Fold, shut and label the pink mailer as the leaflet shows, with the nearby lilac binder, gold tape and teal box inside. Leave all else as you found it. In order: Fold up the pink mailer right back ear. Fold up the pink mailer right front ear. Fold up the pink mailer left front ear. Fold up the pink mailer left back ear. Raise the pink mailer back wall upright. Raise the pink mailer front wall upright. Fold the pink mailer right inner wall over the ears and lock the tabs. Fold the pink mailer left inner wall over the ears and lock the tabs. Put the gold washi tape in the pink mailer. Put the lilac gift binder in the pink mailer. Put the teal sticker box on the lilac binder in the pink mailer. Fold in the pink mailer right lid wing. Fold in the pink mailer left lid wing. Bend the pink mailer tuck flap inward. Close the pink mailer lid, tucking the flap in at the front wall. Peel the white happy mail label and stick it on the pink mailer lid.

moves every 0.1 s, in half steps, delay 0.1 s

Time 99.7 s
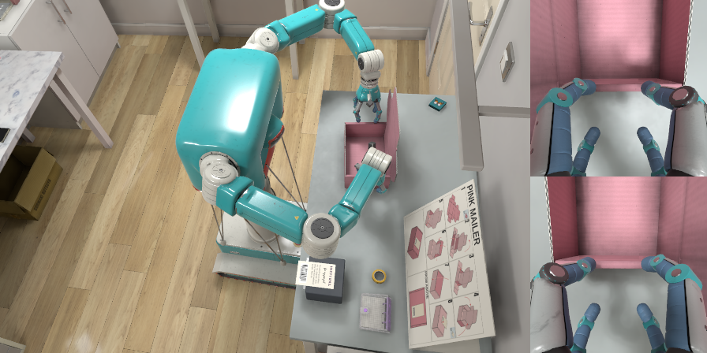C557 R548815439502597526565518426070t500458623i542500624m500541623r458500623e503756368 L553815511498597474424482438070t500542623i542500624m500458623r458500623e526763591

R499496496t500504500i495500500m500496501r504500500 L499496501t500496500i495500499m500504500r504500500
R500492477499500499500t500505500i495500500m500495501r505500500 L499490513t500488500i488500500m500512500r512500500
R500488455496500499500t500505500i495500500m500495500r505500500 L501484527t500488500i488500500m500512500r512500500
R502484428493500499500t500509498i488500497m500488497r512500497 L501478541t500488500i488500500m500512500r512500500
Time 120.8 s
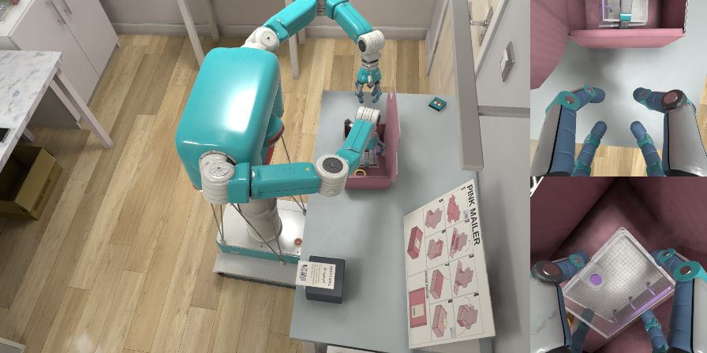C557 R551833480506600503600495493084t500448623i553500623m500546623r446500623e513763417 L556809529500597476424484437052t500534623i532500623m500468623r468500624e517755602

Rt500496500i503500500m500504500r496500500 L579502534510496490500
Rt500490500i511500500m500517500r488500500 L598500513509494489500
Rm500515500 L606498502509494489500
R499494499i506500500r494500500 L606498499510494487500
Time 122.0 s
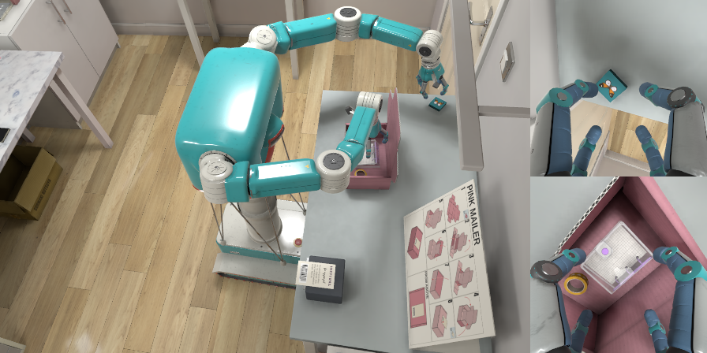C557 R551811478506600503599494490094t500447623i555500623m500554623r445500623e515751412 L617814535523597497432514428065t500539623i539500623m500461623r461500623e539759566

R492492415501534499500t500503500i488500500m500488500r512500500 L521524499
R492496412501536499500t500505500i488500500m500488500r512500500 L506506500
R493496414501536499500t500507500i488500500m500488500r512500500
R493496411500538497500t500508500i488500500m500488500r512500500
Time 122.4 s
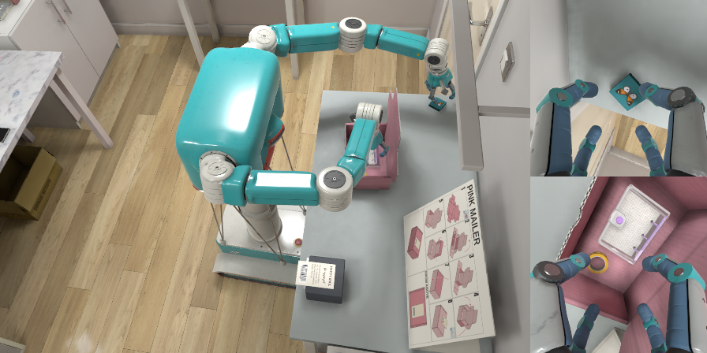C557 R550808461509600503594493467076t500452623i542500623m500541623r459500623e514748395 L624819534527596500434519428065t500539623i539500623m500461623r461500623e541761557

R493498411500538497500t500511500i488500500m500488500r512500500
R493498414501536499500t500512500i489500500m500493500r511500500
R493496414501536499500t500512500i495500500m500495500r505500500
R495496415501536496500t500512500i496500500m500496500r504500500
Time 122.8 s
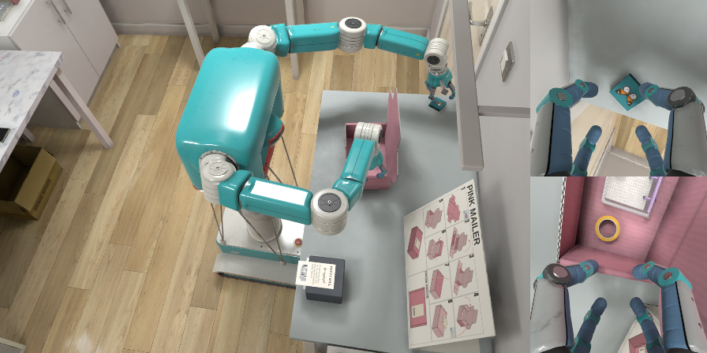C557 R549808442512599501581491442051t500464623i528500623m500528623r472500623e509747378 L624819534527596500434519428065t500539623i539500623m500461623r461500623e541761557

R495496429500530497500t500503499i494500498m500493498r506500498
R495496449501522499500t500503500i498500500m500498500r502500500
R496498473500512500500t500503499i496500499m500497499r504500499
R499498490t500508498i492500497m500492497r508500497
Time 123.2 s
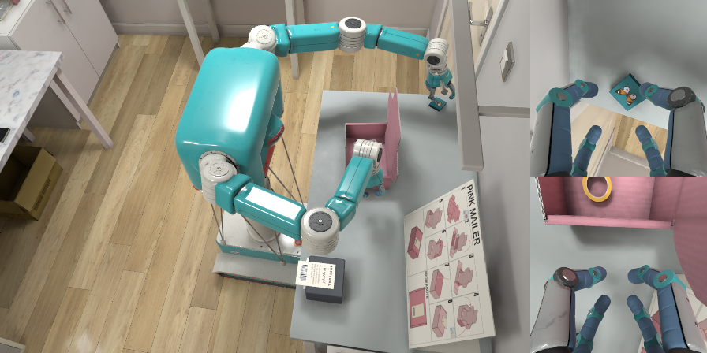C557 R548808427514599499566490426037t500472623i523500622m500523622r477500623e503747366 L624819534527596500434519428065t500539623i539500623m500461623r461500623e541761557

Rt500501500i499500500m500499500r501500500
Rt500500501i503500501m500503501r497500501
L499500501
L500516500500502500500
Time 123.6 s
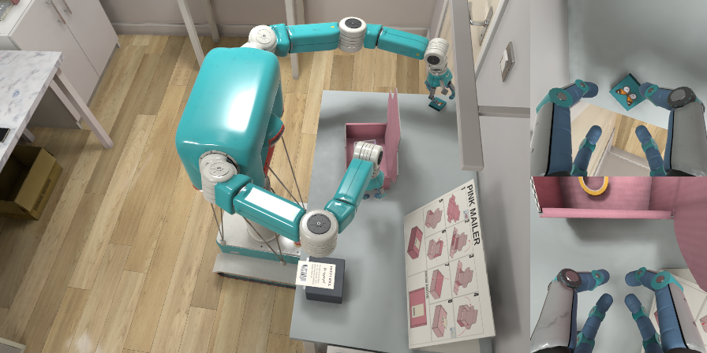C557 R548808426514599499565490424032t500476623i521500622m500522622r479500622e502747365 L624819534527596500434519427065t500539623i539500623m500461623r461500623e541762557

L499534499
L499544499500502500500
L500546500
Rr499500500 L500542500
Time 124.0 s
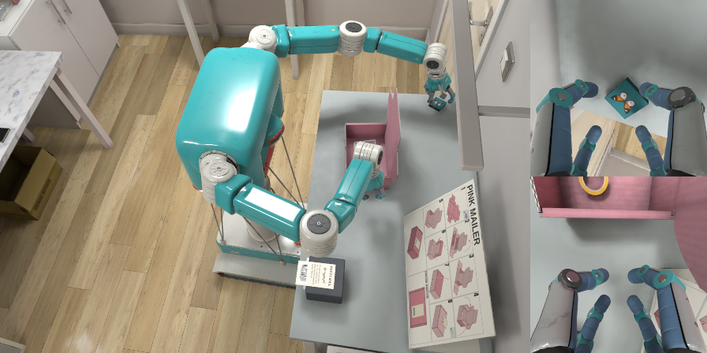C557 R548808426514599499565490425034t500476623i523500623m500524623r477500623e502747365 L624827534527596500433519428065t500539623i539500623m500461623r461500623e541766554

L497534500
L497520500
hold
hold
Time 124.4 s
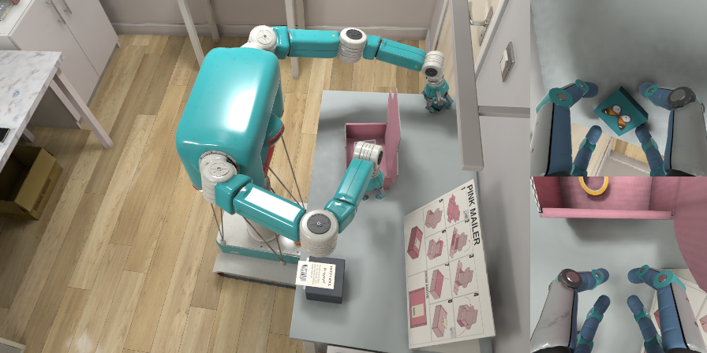C557 R548808426514599499565490425034t500476623i523500623m500524623r476500623e502747365 L624833534527596500433519428065t500539623i539500623m500461623r462500623e540768551

Lt500496500i495500500m500504500r504500500
Lt500488500i488500500m500512500r512500500
Lt500488500i488500500m500512500
Lt500487500i487500500m500513500r512500500
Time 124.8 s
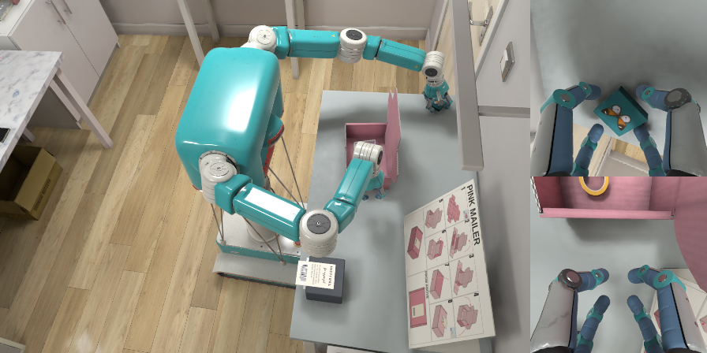C557 R548808426514599499565490425034t500476623i523500623m500524623r476500623e502747365 L624834534527596500433519429052t500532623i533500624m500467624r467500623e540768551

Lt500488500i488500500m500513500r512500500
Lt500498499i496500498m500505498r503500499
Lt500495496i492500495m500510495r510500495
L500500500500502500500t500490494i485500492m500516492r516500492
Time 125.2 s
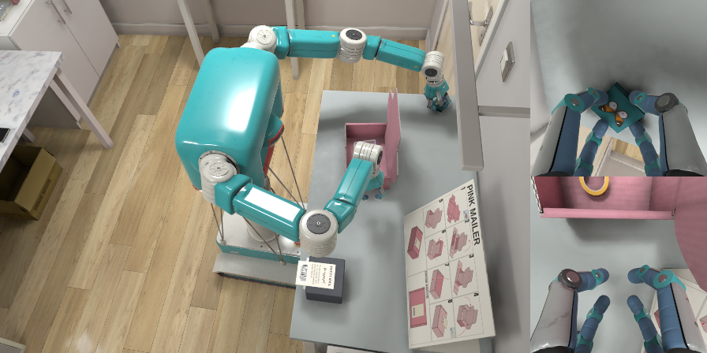C557 R548808426514599499565490425034t500476623i523500623m500524623r476500623e502747365 L624833534527596500433519428039t500526624i526500624m500473624r473500624e540768551

Lm500517492
L497496500m500517493
hold
hold
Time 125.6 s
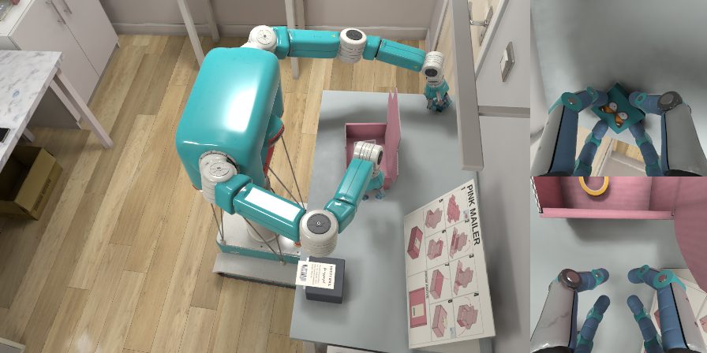C557 R548808426514599499565490425034t500476623i523500623m500524623r476500623e502747365 L624834534527596500432519429038t500525622i526500623m500473623r474500622e540768551

hold
L497468500
L497436500
L497410503
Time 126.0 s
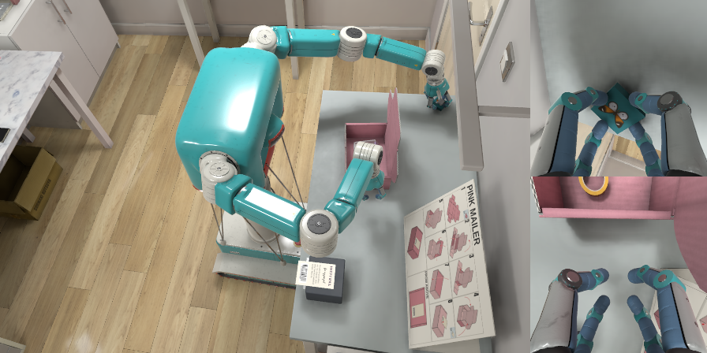C557 R548808426514599499565490425034t500476623i523500623m500524623r476500623e502747365 L624830534527596500432519429038t500525622i526500623m500473623r474500622e540767553

L492404503
L475414506501504501500
L450440513501508501500
L425466518500514503500
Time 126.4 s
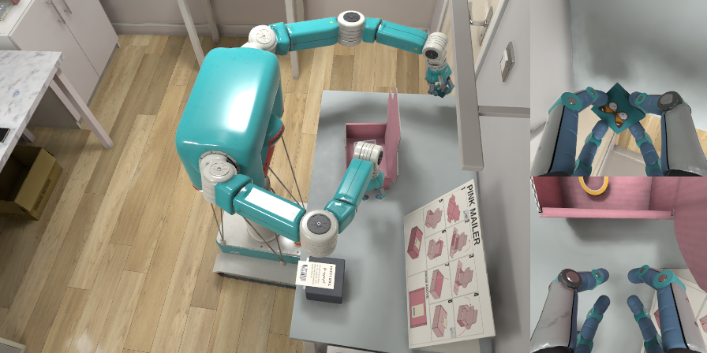C557 R548808425514599499565490425034t500476623i523500623m500524623r476500623e502747365 L620812535527596500431519431038t500525622i526500623m500473623r474500622e540759562

L405484524501518504500
L397494524503518506500
L394496524503518506500
L391498521501520504500
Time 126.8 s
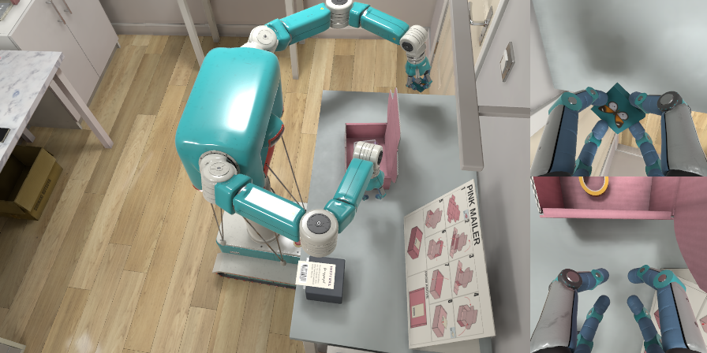C557 R548808426514599499565490425034t500476623i523500623m500524623r476500623e502747365 L598809541524597498421518441038t500525622i526500623m500473623r474500622e529755588

L392498517501520504500
L392498514500520506500
L392498508501520507500
L393498502503518506500
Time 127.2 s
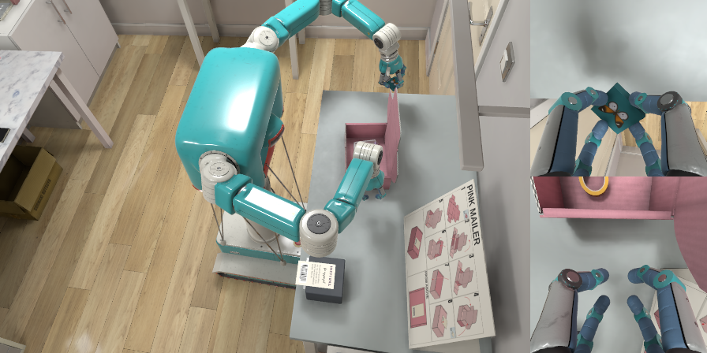C557 R548808426514599499565490425034t500476623i523500623m500524623r476500623e502747365 L578809544521598496414517452038t500525622i526500623m500473623r474500622e520752599

L397498495503518506500
L410496483501520504500
L425498467501520504500
L444498446503518506500
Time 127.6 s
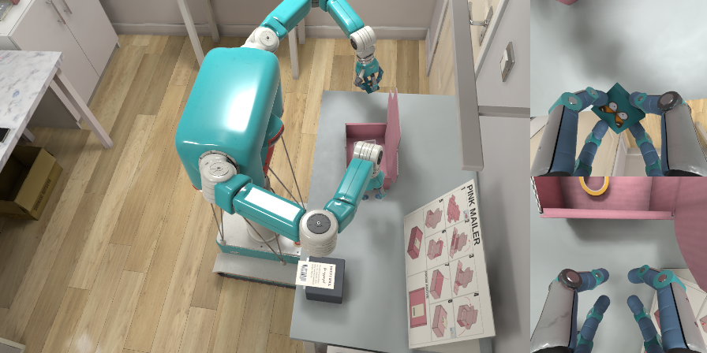C557 R548808426514599499565490425034t500476623i523500623m500524623r476500623e502747365 L555809541517598495407515467038t500525622i526500623m500473623r474500622e512748606

L461498429503518506500
L481496412501520504500
L492496401501520504500
L496496394503518506500
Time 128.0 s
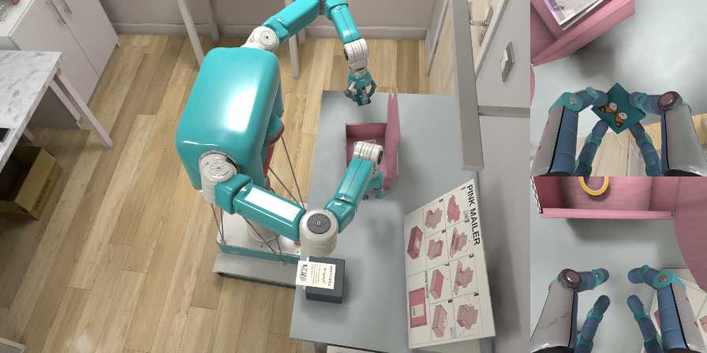C557 R548808426514599499565490425034t500476623i523500623m500524623r476500623e502747365 L550809523513599495403512481038t500525622i526500623m500473623r474500622e524754595

L498498393503518506500
L498498393501520504500
L498498393501520504500t500491497i485499494m500518492r515499494
L498496393503518503500i485499494r515499494
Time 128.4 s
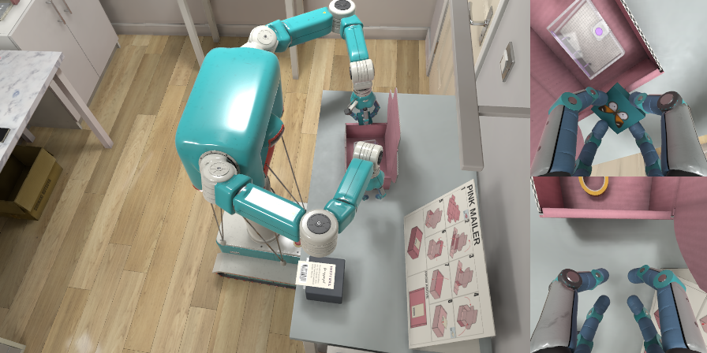C557 R548808426514599499565490425034t500476623i523500623m500524623r476500623e502747365 L550809502509600495401508493038t500525622i526500623m500473623r474500622e534758579

L499496397501518501500i485499494r515499494
L499496414500516503500i485499494r515499494
L496498436500512503500i485499494r515499494
L497498466i485499494r515499494
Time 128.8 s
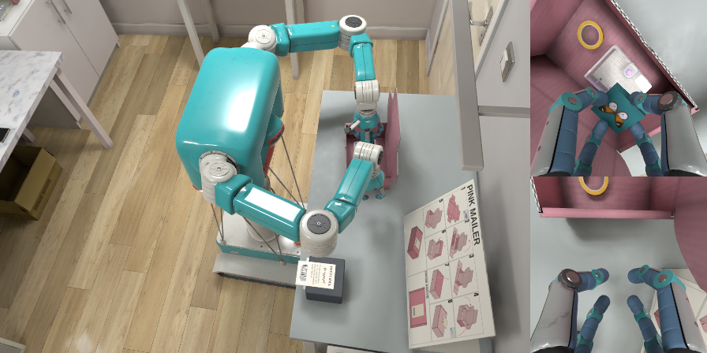C557 R548808426514599499565490425034t500476623i523500623m500524623r476500623e502747365 L549809482505600496400506505038t500525622i526500623m500473623r474500622e541760557

Li485498494r515498494
Li485498494r515498494
Li485498494r515498494
L499500501i485498494r515498494
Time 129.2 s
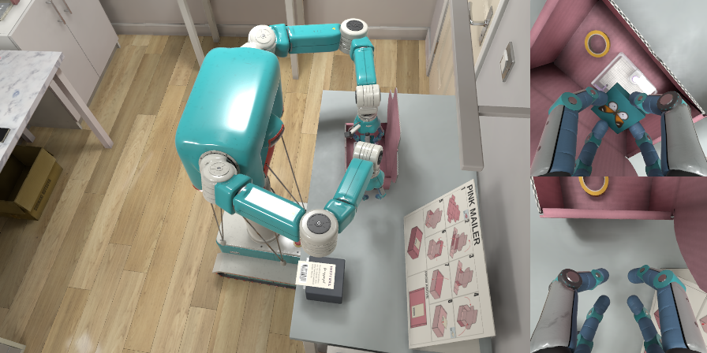C557 R548808426514599499565490425034t500476623i523500623m500524623r476500623e502747365 L549809479505600496400506507038t500525622i526500623m500473623r474500622e542760553

L501518501500502500500i485498494r515498494
L503540500i485498494r515498494
L501564499i485498494r515498494
L500576500i485498494r515498494
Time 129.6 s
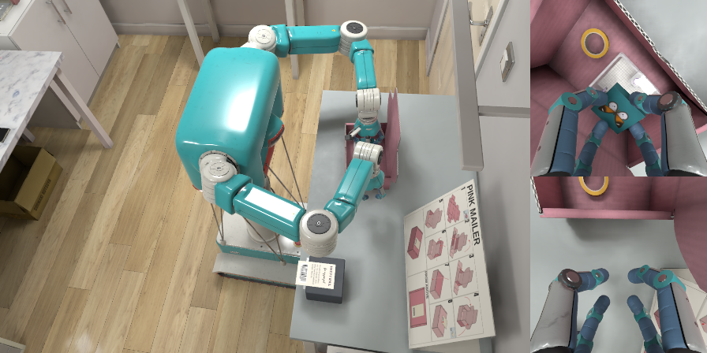C557 R548808426514599499565490425034t500476623i523500623m500524623r476500623e502747365 L550816479505600496400505508038t500525622i526500623m500473623r474500622e541762553

L499562501i485498494r515498494
L497540500i485498494r515498494
L497520500i485498494r515498494
L499518501t500490496m500516494
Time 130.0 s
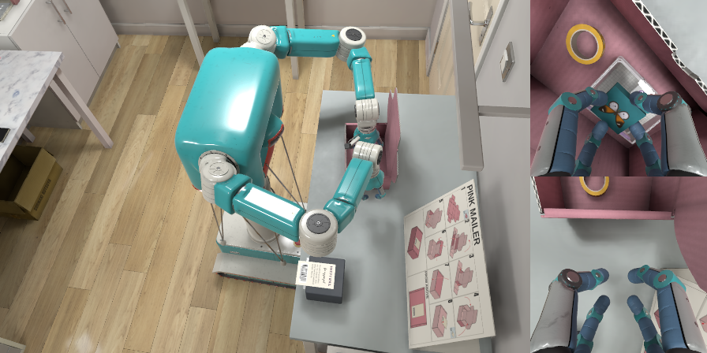C557 R548807426514599499565490425034t500476623i523500623m500524623r476500623e502746365 L550826479507600495401507508039t500526623i525500622m500473622r473500623e540769553

hold
hold
R500498500 L499512501m500516496
L499510501t500495497i491500497m500511498r510500496
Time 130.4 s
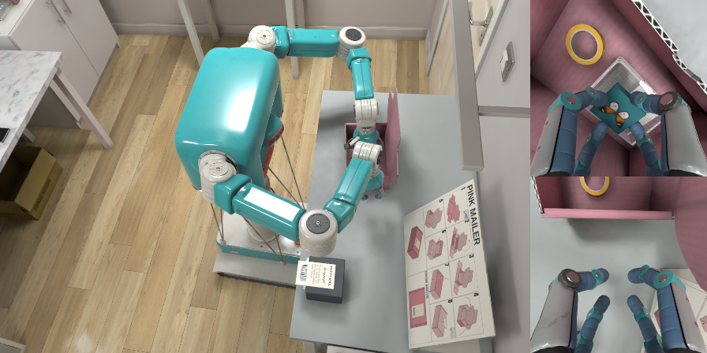C557 R548808426514599499565490425034t500476623i523500623m500524623r476500623e502747365 L550826479507600494401507508039t500526623i525500622m500473621r473500623e540769554

L499506501t500503499i502500500m500500501r499500499
L499504501t500509500i509500501m500492501r492500500
L499500501t500510501i511500501m500490501r491500500
L497494500m500487502r491500501
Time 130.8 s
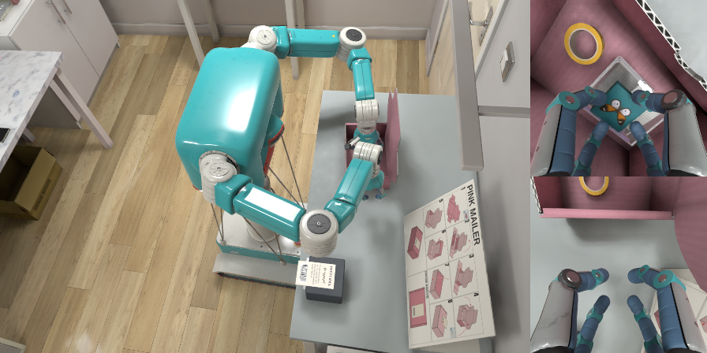C557 R548808426514599499565490425034t500476623i523500623m500524623r476500623e502747365 L550827479506600495400506508050t500533623i531500623m500469622r468500622e540769553

L497474500m500494501r496500501
L499454499i502500500m500499500
L499432501m500501500
L499420504t500496500i496500500m500504500r504500500
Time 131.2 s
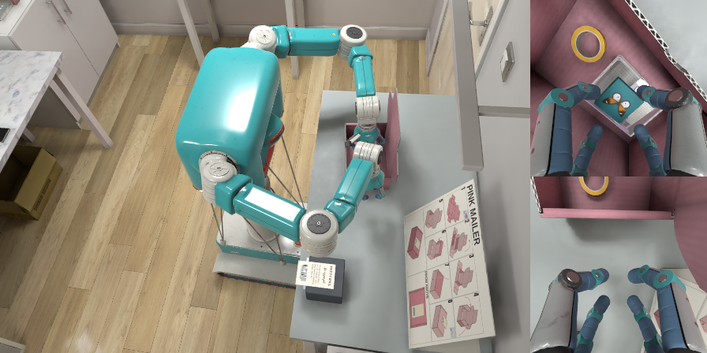C557 R548808426514599499565490425034t500476623i523500623m500524623r476500623e502747365 L550821479505600496400506508059t500536623i536500623m500463623r464500623e541767553

L494434514499490496500t500488500i489500500m500511500r512500500
L491462525496478490500i489500500m500511500
L490484535494470489500t500497499i495500499m500505499r506500498
L487494538494466489500t500490496i484500495m500516495r516500494
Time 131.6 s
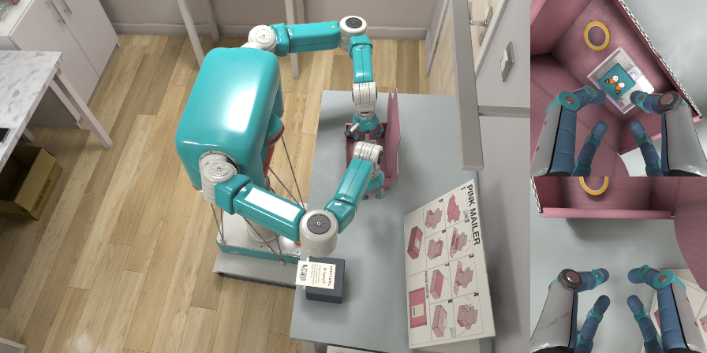C557 R548808426514599499565490425034t500476623i523500623m500524623r476500623e502747365 L549810483510599494401510497039t500525623i527500623m500473623r473500623e541760557

L487496538493464487500t500499500i499500500m500502500r502500500
L487496538493466487500t500491497i489500496m500512496r512500496
L487498538493466487500t500503502i504500503m500496503r495500503
L487498538493464487500t500496499i493500498m500507498r506500498
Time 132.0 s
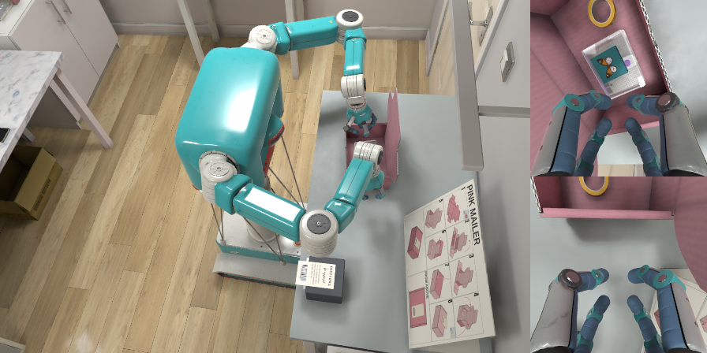C557 R548808426514599499565490425034t500476623i523500623m500524623r476500623e502747365 L547809492523597493407519468024t500520621i518500620m500482620r483500620e539760567

L489498540492464489500t500504503i505500503m500494503r493500503
L489496540493466487500
L487496538493466487500t500504501i506500502
L487500535494466489500
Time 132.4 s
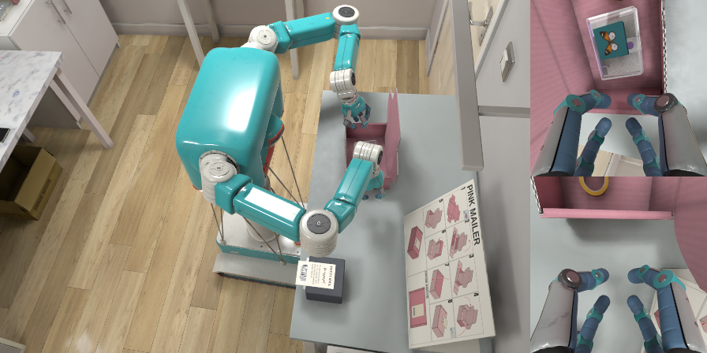C557 R548808426514599499565490425034t500476623i523500623m500524623r476500623e502747365 L545809499532595495419525447031t500523623i522500623m500478623r478500623e536761573

L494514525496476493500m500499500
L503528514499488496500
L510536504
L516540499
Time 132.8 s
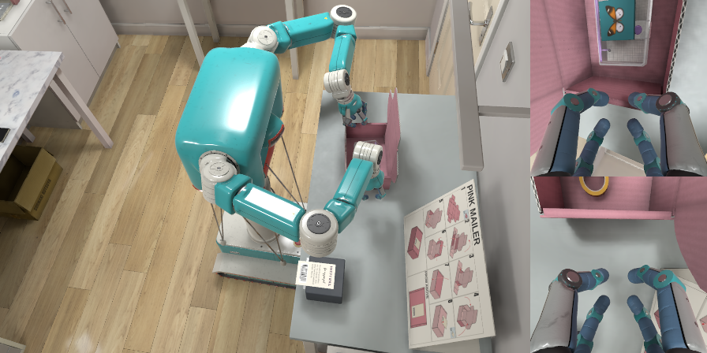C557 R548808426514599499565490425034t500476623i523500623m500524623r476500623e502747365 L545813504537593497429527435034t500524623i524500623m500476623r476500623e534764577

L520542497
L521540499
L513522499
L503506500
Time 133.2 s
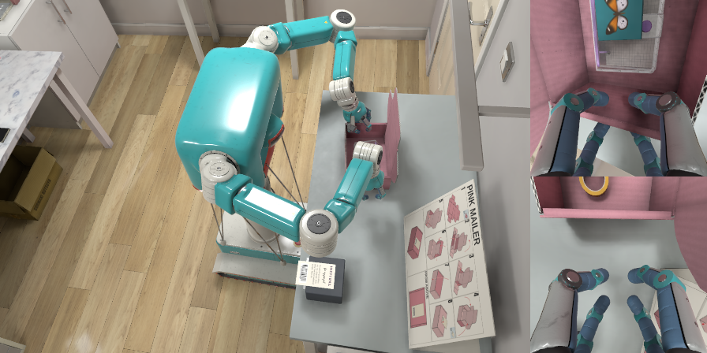C557 R548808426514599499565490425034t500476623i523500623m500524623r476500623e502747365 L550822504537593498429527435034t500524623i524500623m500476623r476500623e533768577

L497498500
Lt500497500i496500500m500504500r504500500
Lt500496500i495500500m500505500r505500500
Li495500500m500505500r505500500
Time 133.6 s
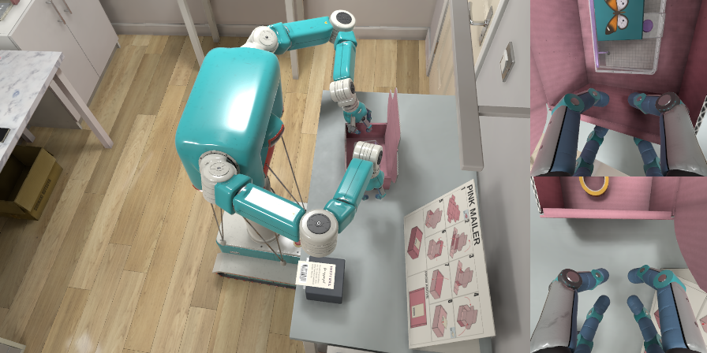C557 R548808426514599499565490425034t500476623i523500623m500524623r476500623e502747365 L550823503537593497429527435030t500522623i522500623m500479623r479500623e533769577

Lt500496500i495500500m500505500r505500500
Lt500496500i495500500m500505500r505500500
Lt500496501i495500500m500505500r505500500
Lt500496501i495500500m500506500r506500500
